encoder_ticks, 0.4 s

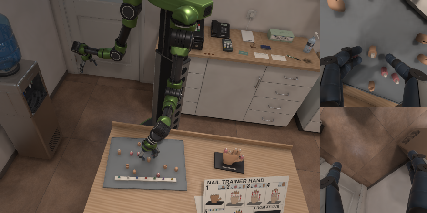R joints 59 12 79 -36 -111 -66, 248 -611 864, 0 0 -100, 100 0 0, 126, tips 0 -75 146, 12 74 147, -12 74 147. L joints 33 3 99 31 -76 129, 485 422 917, 0 0 -100, 96 -30 0, 45, tips 0 32 146, 12 -31 147, -12 -31 147. Torso joints 735. Base. Camera 1063 1015 2182, -52 -48 -71, -72 69 6
2715,2183,2951,1640,790,1300,126,0,-75,146,12,74,147,-12,74,147,2428,2087,3172,2397,1182,3514,45,0,32,146,12,-31,147,-12,-31,147,735,0,0,2048

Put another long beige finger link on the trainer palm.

2715,2183,2951,1640,790,1300,126,0,-75,146,12,74,147,-12,74,147,2429,2084,3146,2403,1207,3497,20,0,21,145,12,-20,146,-12,-20,146,735,0,0,2048
